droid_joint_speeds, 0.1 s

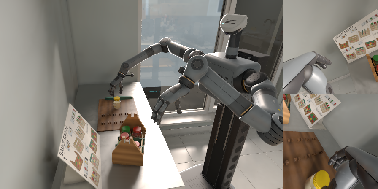R joints 60 97 -88 82 135 -30 -42, 536 -572 139, 1 0 -100, 96 27 1, 57, tips 17 10 124, 27 83 125, 6 83 125, -13 40 66. L joints 52 60 -26 123 58 -99 56, 568 187 398, 0 0 -100, -100 0 0, 96, tips 17 13 122, 29 -106 123, 6 -107 125, -18 -107 121. Torso joints 709. Camera 947 725 811, -39 -80 -45, -90 43 2

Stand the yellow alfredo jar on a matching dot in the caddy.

[-0.02, -0.02, 0.02, -0.05, 0.05, -0.02, -0.05, 0.41, 0.000, 0.000, 0.000, 0.000, 0.000, 0.000, 0.000, 0.000, 0.000, 0.000, 0.000, 0.000, 0.01, -0.01, -0.01, 0.00, 0.00, -0.01, 0.01, 0.00, 0.000, 0.000, 0.000, 0.000, 0.000, 0.000, 0.000, 0.000, 0.000, 0.000, 0.000, 0.000, 0.000]
